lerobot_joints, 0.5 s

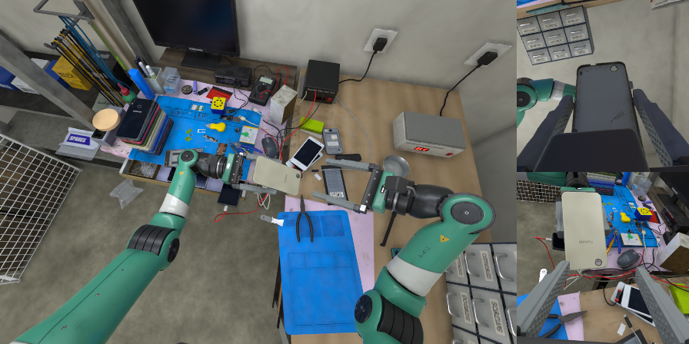R joints 11 39 85 -117 107 -71, 460 -80 206, 15 84 -53, 99 -9 14, 80. L joints 11 30 54 -86 93 -101, 438 38 163, 14 -99 7, 99 14 9, 73. Torso joints 202. Base. Camera 253 19 663, 34 12 -93, 34 -94 0
{"right_j1.pos": 11.2, "right_j2.pos": 38.7, "right_j3.pos": 84.6, "right_j4.pos": -116.9, "right_j5.pos": 107.4, "right_j6.pos": -70.7, "right_grip.pos": 100, "left_j1.pos": 11.0, "left_j2.pos": 30.2, "left_j3.pos": 54.2, "left_j4.pos": -86.3, "left_j5.pos": 93.4, "left_j6.pos": -100.7, "left_grip.pos": 91, "t1.pos": 201.7, "forward.pos": 0.0, "left.pos": 0.0, "turn_left.pos": 0.0}

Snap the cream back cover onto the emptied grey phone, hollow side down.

{"right_j1.pos": 0.9, "right_j2.pos": 40.1, "right_j3.pos": 86.2, "right_j4.pos": -115.3, "right_j5.pos": 109.6, "right_j6.pos": -66.6, "right_grip.pos": 100, "left_j1.pos": 11.3, "left_j2.pos": 31.0, "left_j3.pos": 53.2, "left_j4.pos": -87.8, "left_j5.pos": 95.9, "left_j6.pos": -102.6, "left_grip.pos": 85, "t1.pos": 201.7, "forward.pos": 0.0, "left.pos": 0.2, "turn_left.pos": 0.0}
